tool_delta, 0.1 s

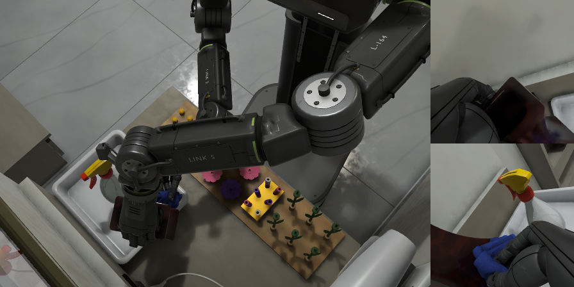R -176 992 288, -14 27 -95, -92 33 23, 8, tips 11 26 106, 17 47 107, 2 47 107, -11 39 103, -24 40 92. L -197 854 204, 1 98 19, 28 -18 94, 55, tips 15 -7 105, 17 -75 105, 3 -74 105, -10 -74 103, -23 -73 92. Base. Camera 1912, -6 92 38, 100 6 0

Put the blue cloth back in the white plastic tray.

R492502496500500500492t503522492i499486495m501491496r501499499l500501500 L499501498499500500486t500460489i500525497m501513498r500504500l500503501 B500500500
